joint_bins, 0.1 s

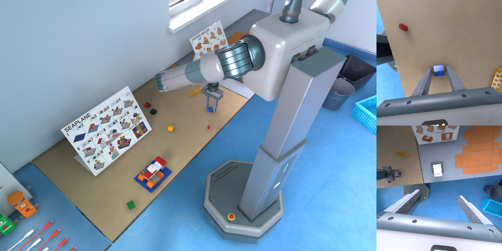R joints -4 124 8 123 121 -75 33, 414 -439 550, 0 0 -100, 0 -100 0, 128. L joints 54 17 -105 101 -130 74 20, 407 15 17, -1 0 -100, 96 28 -1, 47. Torso joints 886. Base. Camera -468 846 1168, 54 -40 -74, -59 -80 0

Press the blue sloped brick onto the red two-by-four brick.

128 128 128 128 128 128 128 255 128 128 128 128 128 128 128 15 128 128 128 128
